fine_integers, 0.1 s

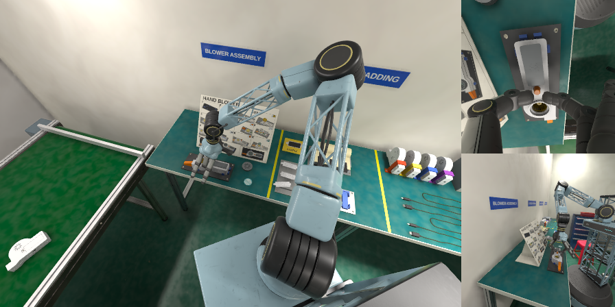R 621 70 882, 8 11 -99, -69 72 2, 13, tips 0 -20 158, 30 122 159, 0 17 161, -30 121 160. Camera 12 178 1715, 59 -21 -78, -33 -94 0
62107,7038,88214,-11240,28057,1068,1348,0,-1954,15796,3034,12235,15914,0,1724,16061,-3034,12102,16037

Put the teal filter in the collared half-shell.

61985,6964,89999,-11389,28067,980,1399,0,-1938,15803,3034,12470,15761,0,1739,16053,-3034,12381,15745
